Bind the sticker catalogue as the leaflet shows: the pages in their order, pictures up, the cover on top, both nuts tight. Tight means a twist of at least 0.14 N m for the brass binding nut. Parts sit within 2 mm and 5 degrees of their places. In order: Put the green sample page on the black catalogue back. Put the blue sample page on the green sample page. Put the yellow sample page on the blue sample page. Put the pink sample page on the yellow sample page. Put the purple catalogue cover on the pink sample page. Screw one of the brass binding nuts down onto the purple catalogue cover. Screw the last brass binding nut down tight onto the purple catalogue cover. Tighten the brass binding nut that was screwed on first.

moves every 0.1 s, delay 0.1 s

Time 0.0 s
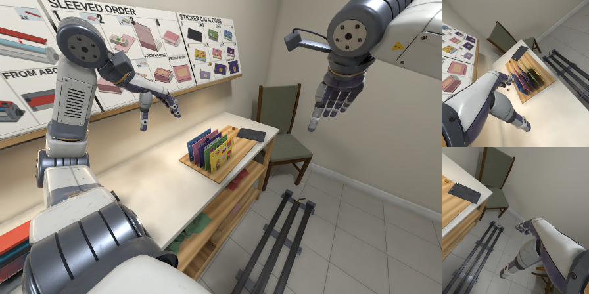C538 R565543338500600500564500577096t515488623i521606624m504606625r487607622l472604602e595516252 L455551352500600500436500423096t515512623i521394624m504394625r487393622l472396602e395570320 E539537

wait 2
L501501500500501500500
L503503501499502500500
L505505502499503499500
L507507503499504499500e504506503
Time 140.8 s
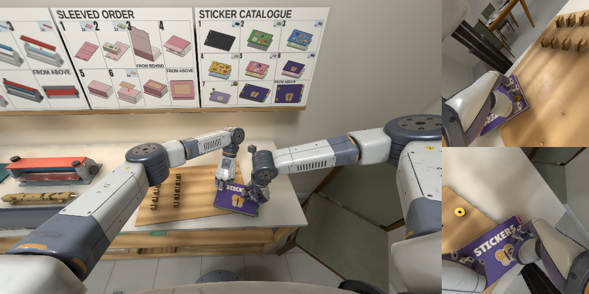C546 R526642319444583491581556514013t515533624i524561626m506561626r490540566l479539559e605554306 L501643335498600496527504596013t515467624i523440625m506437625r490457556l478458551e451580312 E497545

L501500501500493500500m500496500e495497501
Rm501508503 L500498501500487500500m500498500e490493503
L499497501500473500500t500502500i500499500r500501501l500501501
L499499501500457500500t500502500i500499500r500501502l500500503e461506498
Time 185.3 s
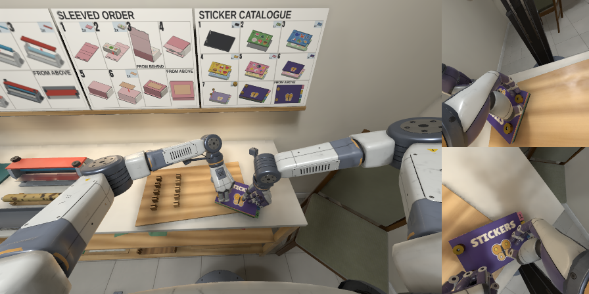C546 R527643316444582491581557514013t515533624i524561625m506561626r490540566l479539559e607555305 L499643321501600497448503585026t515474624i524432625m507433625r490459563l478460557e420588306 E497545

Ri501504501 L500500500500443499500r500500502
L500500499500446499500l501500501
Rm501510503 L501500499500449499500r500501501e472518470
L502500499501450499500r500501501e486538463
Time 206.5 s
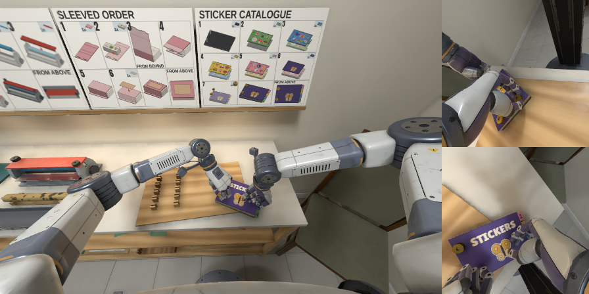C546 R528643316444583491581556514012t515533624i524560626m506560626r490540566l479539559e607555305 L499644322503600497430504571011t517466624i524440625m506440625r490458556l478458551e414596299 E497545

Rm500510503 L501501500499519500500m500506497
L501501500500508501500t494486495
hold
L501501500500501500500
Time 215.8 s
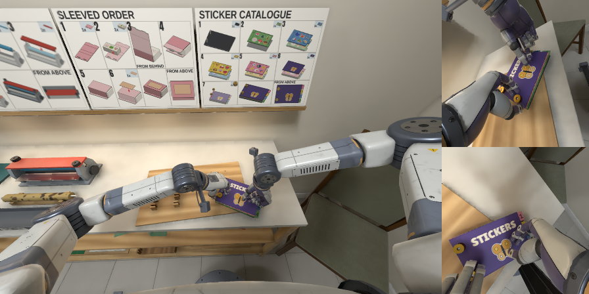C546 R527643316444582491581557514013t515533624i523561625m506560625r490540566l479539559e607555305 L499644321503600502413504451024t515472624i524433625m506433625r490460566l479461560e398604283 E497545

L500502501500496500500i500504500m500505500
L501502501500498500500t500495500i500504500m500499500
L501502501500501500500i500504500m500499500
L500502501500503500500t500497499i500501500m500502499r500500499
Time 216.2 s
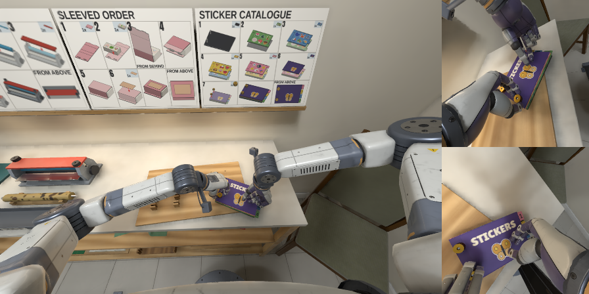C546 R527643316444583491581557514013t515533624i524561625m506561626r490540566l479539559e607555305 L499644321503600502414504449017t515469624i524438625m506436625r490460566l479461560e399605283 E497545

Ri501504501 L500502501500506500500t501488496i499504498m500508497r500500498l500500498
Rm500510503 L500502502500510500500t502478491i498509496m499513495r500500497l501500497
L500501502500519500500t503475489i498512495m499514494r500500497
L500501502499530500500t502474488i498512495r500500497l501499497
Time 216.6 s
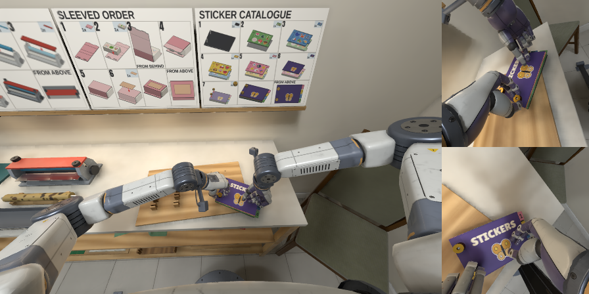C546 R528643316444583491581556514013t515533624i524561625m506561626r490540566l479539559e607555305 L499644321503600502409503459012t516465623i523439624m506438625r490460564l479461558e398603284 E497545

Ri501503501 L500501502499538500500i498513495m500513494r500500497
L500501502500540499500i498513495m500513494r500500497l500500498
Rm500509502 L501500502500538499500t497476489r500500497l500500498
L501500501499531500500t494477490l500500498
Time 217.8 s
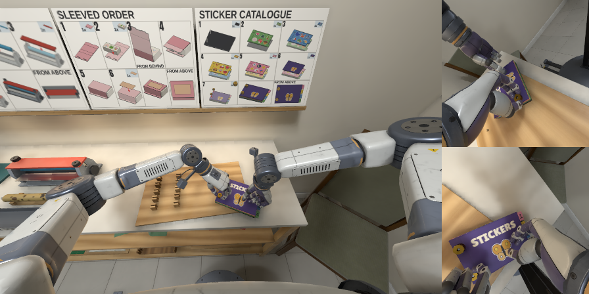C546 R528643316444582491581557514012t515533624i523560626m506561625r490540566l479539559e607555305 L499644322504600498406504535011t517465623i524438625m505440624r490458557l478458551e405595295 E497545

Ri501506501 L501500500500496500500t502502500i500497500m500497500r500501501
L501499500500496500500t501504500i500495500m500494500
L500494500500497501500t499508500i500492500m501491500r500501502l501501503
L500490502500496500500t497510501i500496501m501493501r500500506l501501504
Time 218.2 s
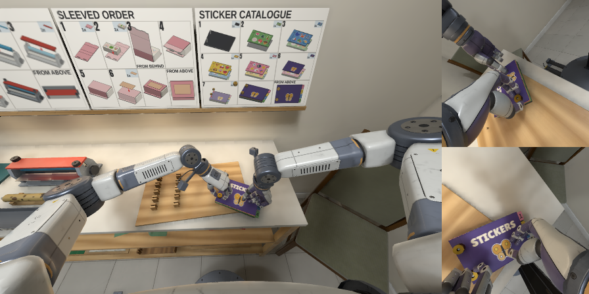C546 R528643316444582491581557514013t515533624i524561626m506561626r490540566l479539559e607555305 L499644321504600499405504530019t519469623i524434625m505436624r490459558l478459552e404595294 E497545

L502487506500491500500t497506501m501496501r500500505l500501503
L504488510500485500500r500501503
L506493516500478500500t498500500r499500502l500500502
L508499520500472500500r499500502l500500503
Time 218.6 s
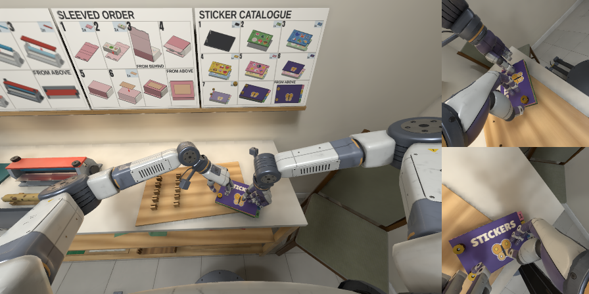C546 R527643316444582491581557514013t515533624i524561625m507561626r490540566l479539559e607555305 L500639324504600499401504514030t516476624i524431626m506431625r491460563l478460556e402593295 E497545

L509502522500470500500r500500502l501500502
Rm500510502 L510502522500470500500r500500502l500500502
L509502520500473500500
L507502517501477500500l500500501
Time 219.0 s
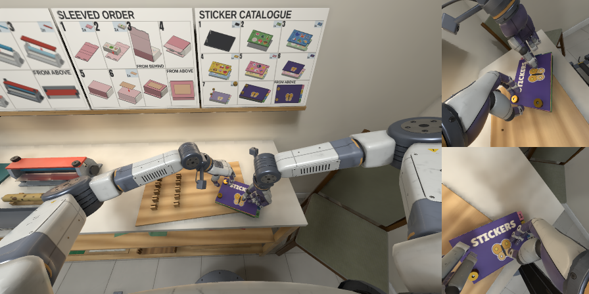C546 R527643316444582491581557514012t515533624i524561625m506560625r490540566l479539559e607555305 L504639333504600500404504472030t515476624i524431626m506431625r490460565l478460559e403595294 E497545

Ri501505501m500510503 L505501512501483500500
L504501508500489500500
L502501505500494500500
hold
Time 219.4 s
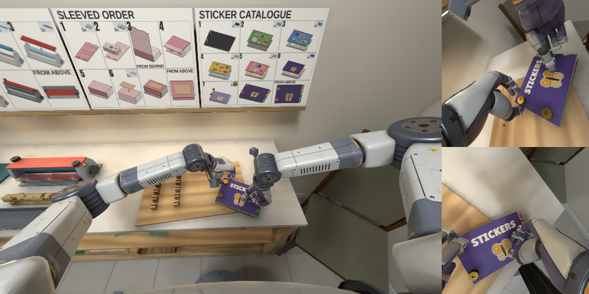C546 R527643316444582491581557514012t515533624i524561625m506560625r490540566l479539559e607555305 L506639337504600501413504451030t515476624i524431626m506431625r490460566l478460559e406597294 E497545

hold
hold
L501504500t500498500i500502500
Rm500510504 L500507501t501492498i499505499m500503499r500499499l501500499
L500510501t500497500i500502500m500501500r500499500l501501500
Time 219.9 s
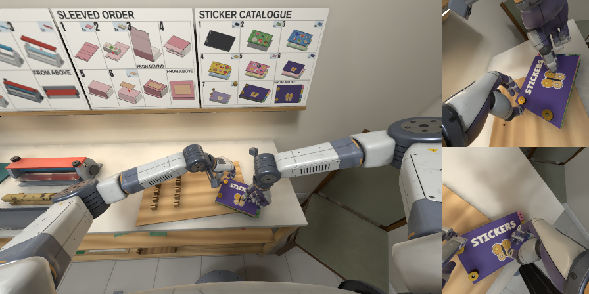C546 R527643316444582491581557514012t515533624i524561625m506560625r490540566l479539559e607555305 L506640337504600502413504450030t515476624i524431626m506431625r490460566l478460559e407598294 E497545

Ri501506501 L500511501t500492498i499505499m500504499r500500498l500500499
Rm500510503 L500510500t500501500i501500500m501500500r500500501l500500501
Ri501505501 L500507501t500503501i500498500m500500501l500500501
L500504501m500499501
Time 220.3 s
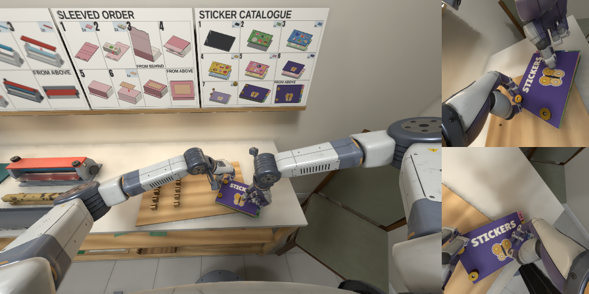C546 R527643316444582491581557514013t515533624i524561625m506561626r490540566l479539559e607555305 L506643337504600502413504450019t515469623i523436625m506434624r490460565l479461559e407600293 E497545

hold
hold
L500502500500499501500t500497501i500505500m500505500
L500502500500497501500
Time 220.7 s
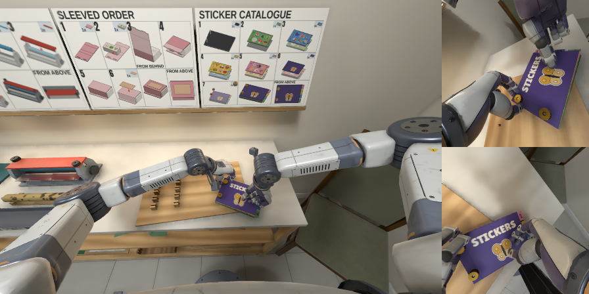C546 R527643316444582491581557514013t515533624i524561625m506561626r490540566l479539559e607555305 L506644337504600502413504450024t515471624i523433625m506433625r490460566l479461560e407600293 E497545

Lt500496500m500505500
Lt500495500i500505500m500505500
Ri501504501 L500503501500502500500t501491497i500503499m500503498r500500499l500500499
L500502501500504500500t502483494i499507497m500507496r500500497l500500497
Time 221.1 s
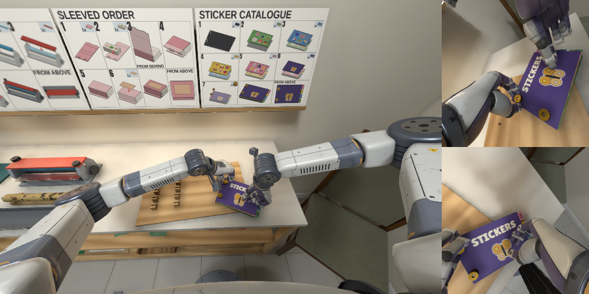C546 R528643316444583491581557514013t515533624i524561625m506561626r490540566l479539559e607555305 L506644337503600502414504448016t515469625i524438626m506438626r490460566l479461560e407600293 E497545

Ri501504501m501510502 L500502501500508500500t502477491i498509496m500509495l501500497
Ri501503502 L500502502499514499500t502479492i498510497r500500497
L500502502499525500500t502475490i498512496m499512495r500500497l501499497
L500501502500534500500t501474489i498514495m499512495
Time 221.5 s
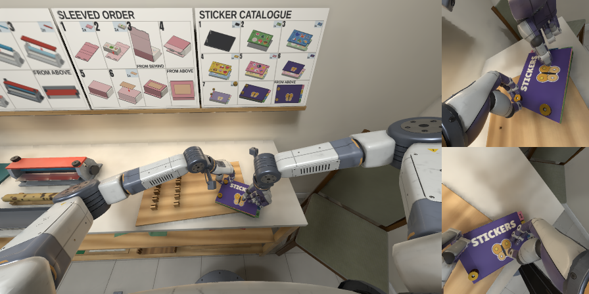C546 R528643316444583491581556514013t515533624i524561625m506560625r490540566l479539559e607555305 L506644337503600501407504463012t517466624i523438625m506439624r490460563l479461557e407598294 E497545

L501501501500539500500r500500497
L501501501499539500500t500476490m500509496r500500497l500500498
Ri501505501m500511503 L501501501499534499500t499479491l500500498
L501501500499528499500t497480492i498514495m501506497r500499497l500500498
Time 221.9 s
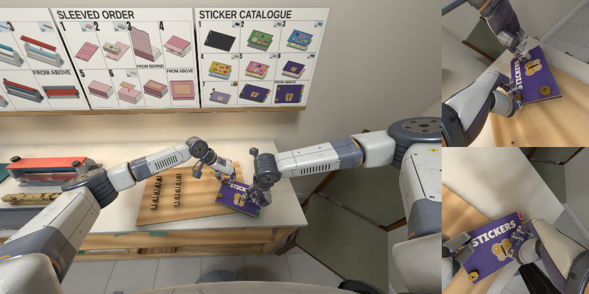C546 R528643316444582491581557514012t515533624i524560626m506560625r490540566l479539559e607555305 L505644338503600500401503510009t519464623i524437625m505442624r490460560l479460554e412593300 E497545

Ri501506501m500511504 L501500499500516500500t494481492m501504498l500499498
Lt492483493i498513495
Lt491483494i498513496m501502499r500499499
Ri500506501 Lt491484494i498512496l500499499
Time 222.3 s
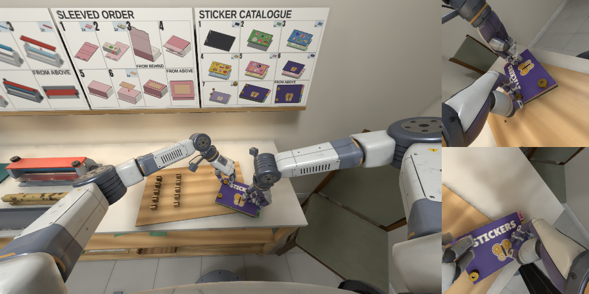C546 R527643316444582491581557514012t515533624i524560625m506561625r490540566l479539559e607555304 L506644338504600499406504534009t521464623i524437625m505443623r490459557l479459551e417593302 E497545

Rm501511503 Lt490484494r499499499
Lt492484494m501502499r499499499
L501501499500498500500t496492497i499506498m500501499
Ri501505501 L501501499500494500500t501500500i500500501m500501500r501500501l500501500
Rm501510503 L501501499500491500500t500502500i500498500m500498500r501501501
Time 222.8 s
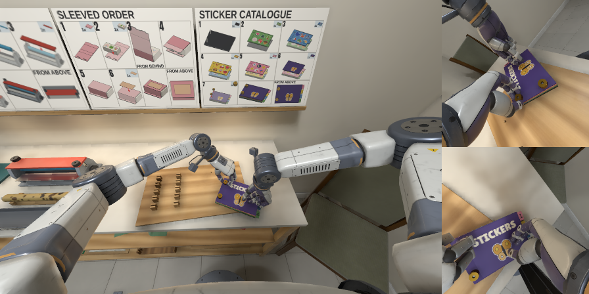C546 R527643316444582491581557514013t515533624i523561625m506561626r490540566l479539559e607555305 L506644338504600499406504533011t518465624i524437625m505442624r490458556l478458551e417593302 E497545

R500506499 L501500500500489501500t500504500i500495500m500496500
R500504499 L500498500499491501500t499511500i500489500m500488501r500501502l500500501
R500502499 L500494500t497515500i500490500m501483501r499500504l501501503
R501495499 L498488500t497511500m501487501r499501504l501502506
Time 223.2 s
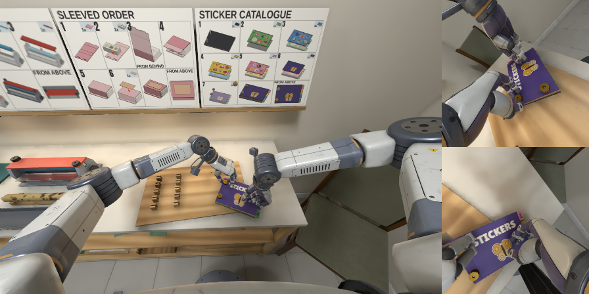C546 R527643316444582491581557514013t515533624i524562625m506561626r490540566l479539559e607555305 L506644337503600499402503521021t518471624i524432625m505438624r491459557l478459551e414593301 E497545

R503485499i501503501 L495480499501499500500t498505500m501494501
R510475498i500498500m500505501e513484489 L487473495501497500500t499500500r500501505e482486499
R521469494i499496499m499494498e524480480 L477468489500495500500l500500502e470483493
R530468490i499496499m499491497e532481470 L469467485500495500500r500499503e464483488
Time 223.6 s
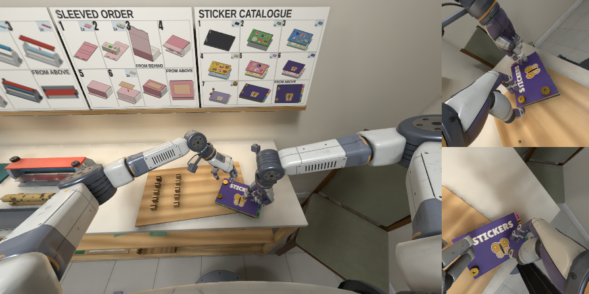C546 R529637315444582490581557514020t515533624i525565626m507570628r490540566l479539559e609551302 L503636336503600499402503518041t516481624i524426625m506425625r490460562l479461557e410590300 E497545

R535468489 L467467484500494500500t499500500r500500502l500500502
R534471490 L470469485499495500500
R529475491i500499500 L474473487499495500500
R523480493m500499500 L479480490499496500500
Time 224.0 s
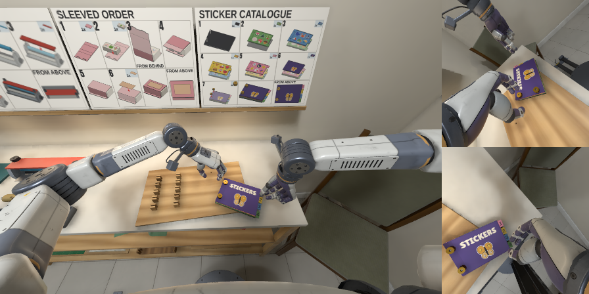C546 R543623311443582491581557514014t515533624i524561625m506562626r490540566l479539559e623545287 L490622330504600500401504510040t515481624i524426625m506425625r490460566l478461559e395583295 E497545

R516486496 L485486493
R509492498 L491492496499499500500
hold
hold
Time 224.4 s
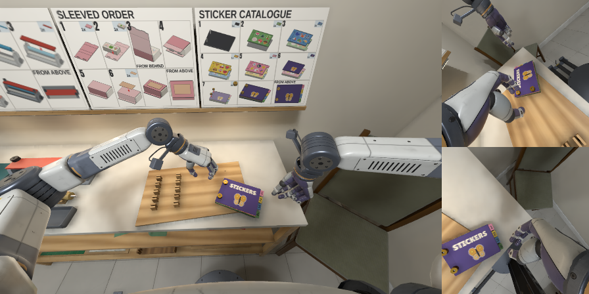C546 R550617309443582490581557514013t515533624i524561625m506561626r490540566l479539559e630544278 L483615327504600500400504506040t515481624i524426625m506425625r490460566l478461559e388580291 E497545

hold
L500500500
hold
L500499500
hold
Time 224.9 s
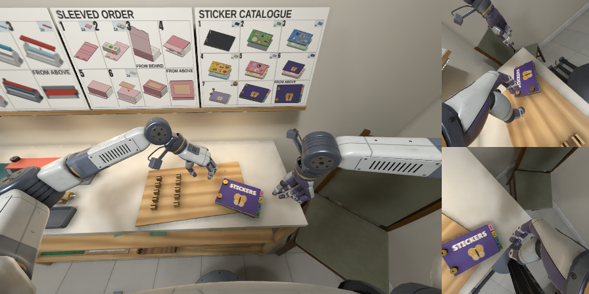C546 R550617309443582490581557514013t515533624i524561625m506561626r490540566l479539559e630544277 L483615327504600499400504506040t515481624i524426625m506425625r490460566l478461559e388579290 E497545

L500500500
hold
hold
hold
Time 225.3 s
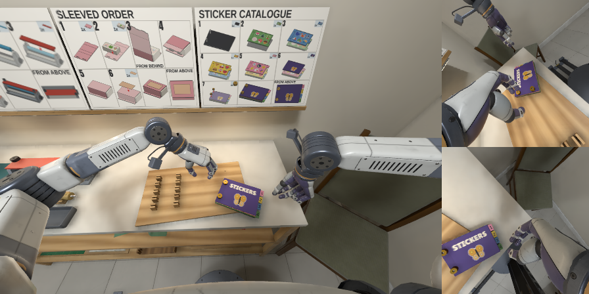C546 R550617309443582490581557514013t515533624i524561625m506561626r490540566l479539559e630544277 L483615327504600499400504506040t515481624i524426625m506425625r490460566l478461559e388579290 E497545

hold
hold
hold
hold
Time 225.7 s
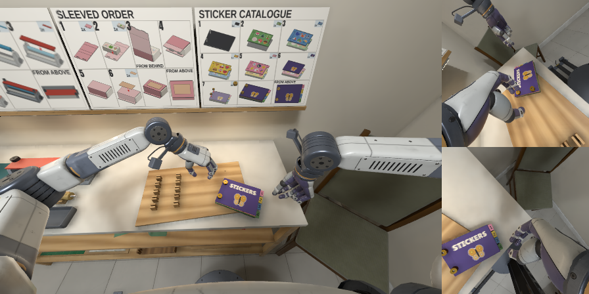C546 R550617309444582490581557514013t515533624i524561625m506561626r490540566l479539559e630544277 L483615327504600499400504506040t515481624i524426625m506425625r490460566l478461559e388579290 E497545

done
